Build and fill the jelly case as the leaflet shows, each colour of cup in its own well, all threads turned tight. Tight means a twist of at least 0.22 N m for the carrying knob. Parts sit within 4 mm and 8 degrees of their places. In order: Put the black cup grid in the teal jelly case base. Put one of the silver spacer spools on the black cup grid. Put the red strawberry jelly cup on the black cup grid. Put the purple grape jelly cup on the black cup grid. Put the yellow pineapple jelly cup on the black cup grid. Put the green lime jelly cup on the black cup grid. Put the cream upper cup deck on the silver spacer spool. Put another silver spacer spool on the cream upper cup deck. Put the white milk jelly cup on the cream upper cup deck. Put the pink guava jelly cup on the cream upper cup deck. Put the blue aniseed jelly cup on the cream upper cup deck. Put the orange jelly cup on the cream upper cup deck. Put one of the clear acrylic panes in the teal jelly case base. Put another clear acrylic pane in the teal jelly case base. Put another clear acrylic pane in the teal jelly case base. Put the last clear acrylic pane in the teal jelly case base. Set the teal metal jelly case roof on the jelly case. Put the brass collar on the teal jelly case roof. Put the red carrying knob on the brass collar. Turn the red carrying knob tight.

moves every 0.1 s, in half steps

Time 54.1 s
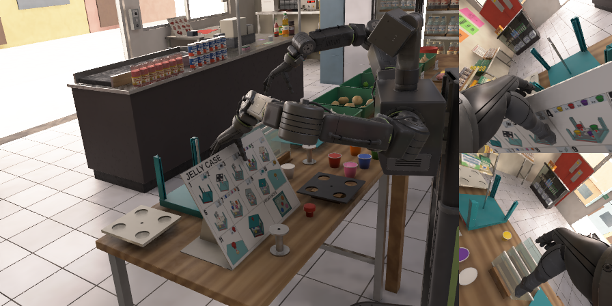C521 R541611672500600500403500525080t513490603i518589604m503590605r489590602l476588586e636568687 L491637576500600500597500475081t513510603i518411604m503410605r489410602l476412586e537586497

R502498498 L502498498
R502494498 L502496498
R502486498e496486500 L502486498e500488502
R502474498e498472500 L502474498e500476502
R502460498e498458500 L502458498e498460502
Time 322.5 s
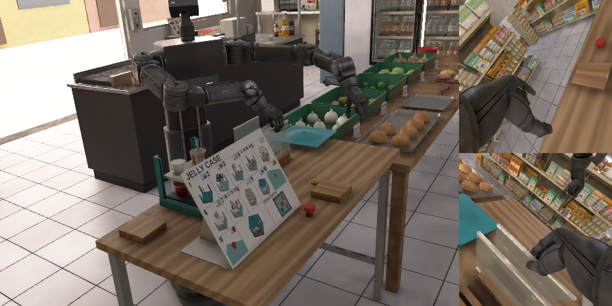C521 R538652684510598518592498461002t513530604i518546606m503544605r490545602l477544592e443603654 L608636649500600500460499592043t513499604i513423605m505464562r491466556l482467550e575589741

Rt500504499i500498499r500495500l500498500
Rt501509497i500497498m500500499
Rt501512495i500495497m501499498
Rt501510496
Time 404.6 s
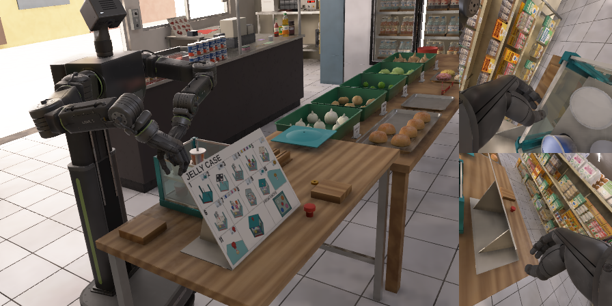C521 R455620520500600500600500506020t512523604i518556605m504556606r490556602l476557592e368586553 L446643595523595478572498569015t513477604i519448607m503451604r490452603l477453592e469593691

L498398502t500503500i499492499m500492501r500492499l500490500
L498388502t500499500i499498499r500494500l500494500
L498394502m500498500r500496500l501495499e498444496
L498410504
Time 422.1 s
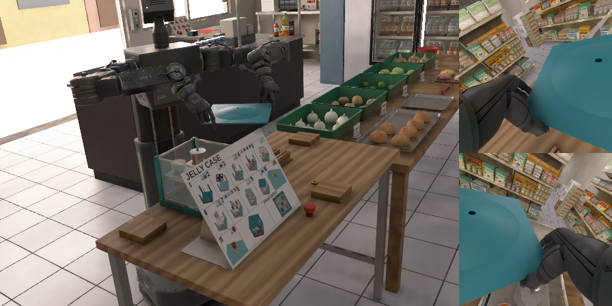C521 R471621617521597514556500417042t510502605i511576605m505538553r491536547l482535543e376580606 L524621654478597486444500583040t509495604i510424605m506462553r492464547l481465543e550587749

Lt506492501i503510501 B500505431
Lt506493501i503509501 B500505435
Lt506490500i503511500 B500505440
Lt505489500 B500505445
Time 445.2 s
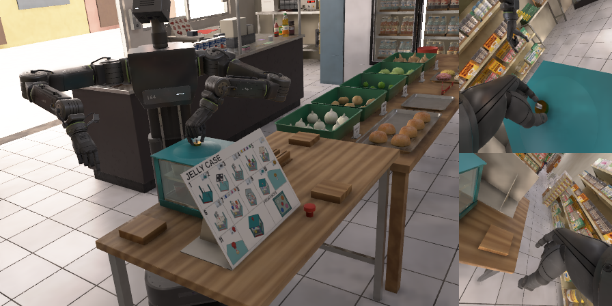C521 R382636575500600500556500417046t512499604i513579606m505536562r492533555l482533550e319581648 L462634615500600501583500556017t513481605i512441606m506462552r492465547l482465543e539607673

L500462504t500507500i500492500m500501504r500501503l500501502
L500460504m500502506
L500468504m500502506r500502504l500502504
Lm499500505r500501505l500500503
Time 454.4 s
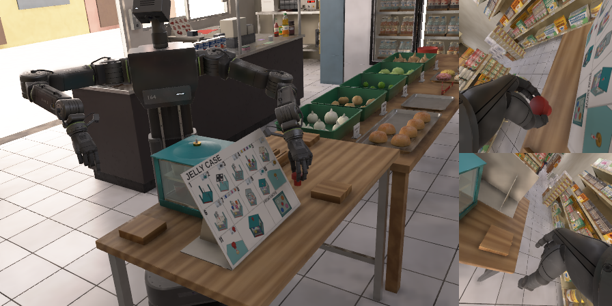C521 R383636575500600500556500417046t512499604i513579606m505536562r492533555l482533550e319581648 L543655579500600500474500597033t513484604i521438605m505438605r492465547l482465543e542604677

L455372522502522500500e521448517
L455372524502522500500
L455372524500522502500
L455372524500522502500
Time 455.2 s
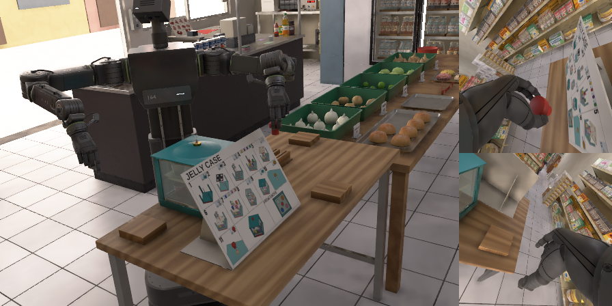C521 R383636575500600500556500417046t512499604i513579606m505536562r492533555l482533550e319581648 L527612586500600500499500600033t513484604i521438605m505438605r492465547l482465543e546589680

L414436540500522502500e504440508
L398466550502522502500e504460508
L385484555502522502500e500478502
L379494557502522502500e496480496
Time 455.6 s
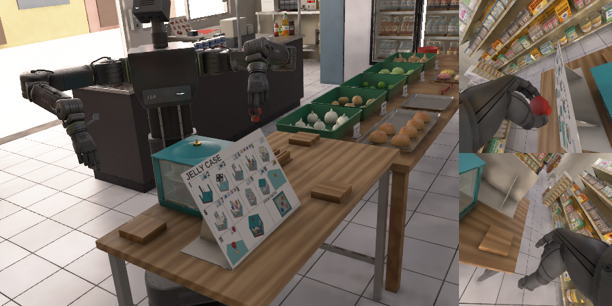C521 R383636575500600500556500417046t512499604i513579606m505536562r492533555l482533550e319581648 L511604594500600500512500599033t513484604i521438605m505438605r492465547l482465543e547581681

L377502557500522502500e496480496
L379510557500522502500e492482490
L381522557500524502500e487492479
L385538555502522500500
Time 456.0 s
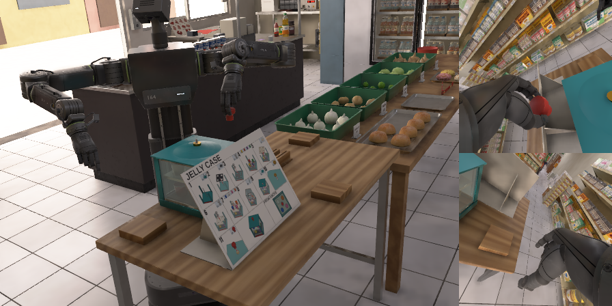C521 R383636575500600500556500417046t512499604i513579606m505536562r492533555l482533550e319581648 L490606603500600500525500597033t513484604i521438605m505438605r492465547l482465543e546578680

L390552551502522500500
L394562549502522502500
L396564547500522502500
L408558544500520502500
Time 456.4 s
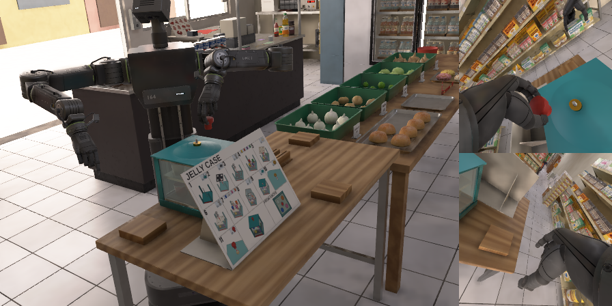C521 R383636575500600500556500417046t512499604i513579606m505536562r492533555l482533550e319581648 L472616611500600500537500593033t513484604i521438605m505438605r492465547l482465543e543581675

L424548539500516502500
L453530526
hold
L494504506500502500500
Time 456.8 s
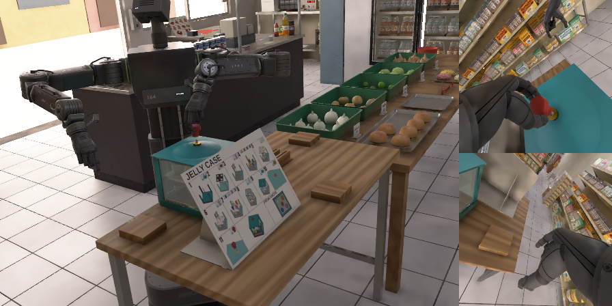C521 R382636575500600500556500417046t512499604i513579606m505536562r492533555l482533550e319581648 L462622616500600500543500590033t513484604i521438605m505438605r492465547l482465543e540584670

hold
hold
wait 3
L504500502
hold
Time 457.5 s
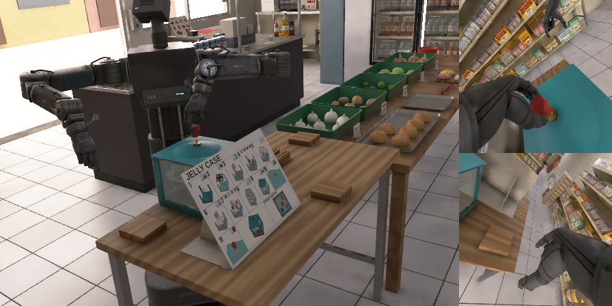C521 R382636575500600500556500417046t512499604i513579606m505536562r492533555l482533550e319581648 L461622616500600500544500590033t513484604i521438605m505438605r492465547l482465543e540584670

hold
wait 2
L500500502
L502502500
L502506500
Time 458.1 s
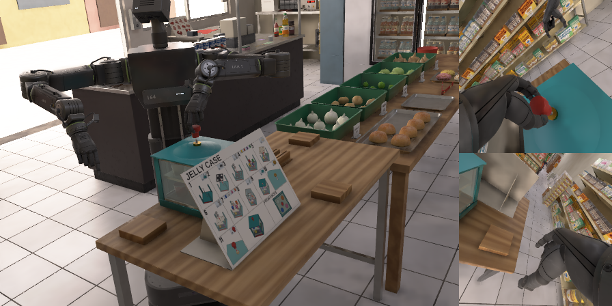C521 R382636575500600500556500417046t512499604i513579606m505536562r492533555l482533550e319581648 L462623616500600500544500590033t513484604i521438605m505438605r492465547l482465543e540584670

L502506502498500498500
Li498508499m501507498r500499500
hold
hold
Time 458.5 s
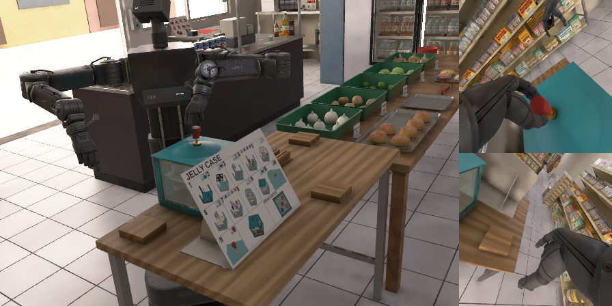C521 R382636575500600500556500417046t512499604i513579606m505536562r492533555l482533550e319581648 L462624616501600500544500590033t513484604i520438605m506438605r492464547l482465543e540585670

hold
L502500502
L502502502
L502506504500502498500
L502506504
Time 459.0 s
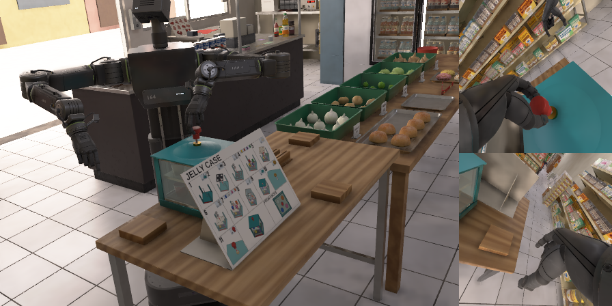C521 R382636575500600500556500417046t512499604i513579606m505536562r492533555l482533550e319581648 L462624616501600500544500590033t513484604i520438605m506438605r492464547l482465543e540585670

L500508504
L500508502
L500508502
L500512502
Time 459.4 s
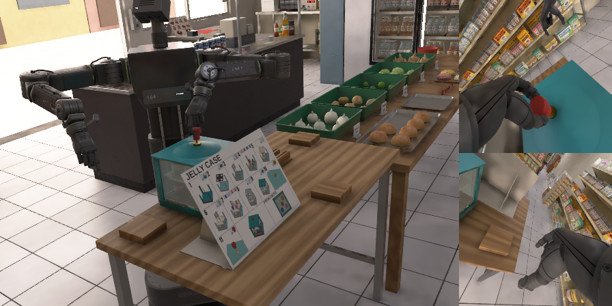C521 R382636575500600500556500417046t512499604i513579606m505536562r492533555l482533550e319581648 L462625616502600499545500590033t513484604i520439605m506438605r492464547l482465543e540585670

L500498502
hold
L502492502
hold
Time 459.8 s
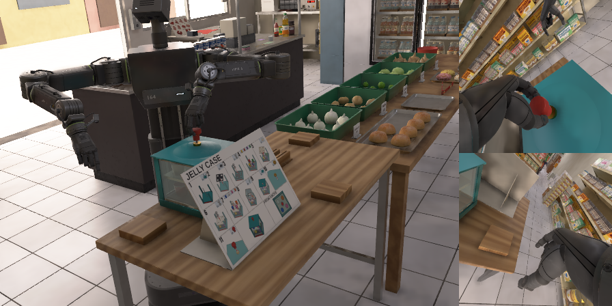C521 R382636575500600500556500417046t512499604i513579606m505536562r492533555l482533550e319581648 L462625616502600500545500589033t513484604i520439605m506438605r492464547l482465543e540585670

hold
hold
hold
L502502502
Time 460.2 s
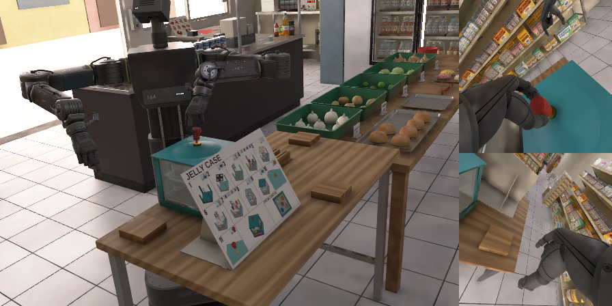C521 R382636575500600500556500417046t512499604i513579606m505536562r492533555l482533550e319581648 L462625616502600500545500590033t513484604i520439605m506438605r492464547l482465543e540585670

L500504502502498500500
L500506504
L500508504
L502508504
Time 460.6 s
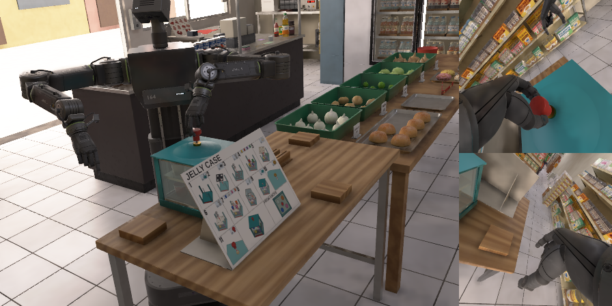C521 R382636575500600500556500417046t512499604i513579606m505536562r492533555l482533550e319581648 L462626616502600500544499590033t513484604i520439605m506438605r492464547l482465543e540586670

L502506504500500502500
L502506502
hold
hold
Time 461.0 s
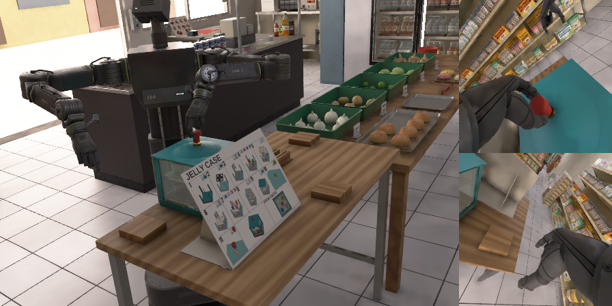C521 R382636575500600500556500417046t512499604i513579606m505536562r492533555l482533550e319581648 L462627616501600501544499590033t513484604i520438605m506438605r492464547l482465543e540587670

hold
L500500504502542500500
L502500504502586500500
L502500504502616500500
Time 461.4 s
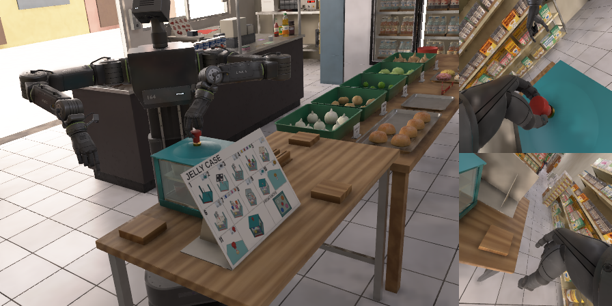C521 R382636575500600500556500417046t512499604i513579606m505536562r492533555l482533550e319581648 L462627616502600502568497573033t513484604i520438605m506438605r492464547l482465543e541587671

L502500504500626502500
L502500504500628504500
L502500504502622504500t501490498i500506499m499506499
L500500504502588504500t500496500i500502500m500502500
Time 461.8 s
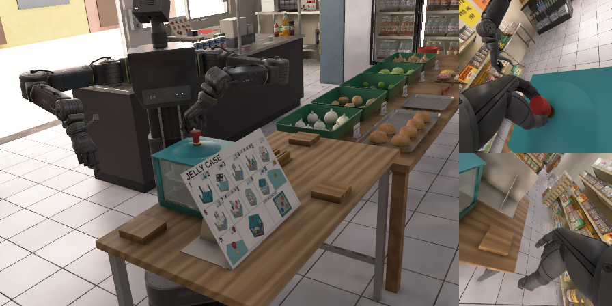C521 R382636575500600500556500417046t512499604i513579606m505536562r492533555l482533550e319581648 L462627616502600501600498510033t513484604i520438605m505438605r492464547l482465543e538590668

Lt500501500i500499500m500499500
L500500504500518502500t500501500i500498500m501498500
Lt500501500i500498500m501498500
Lt500502500i500497500m500497500
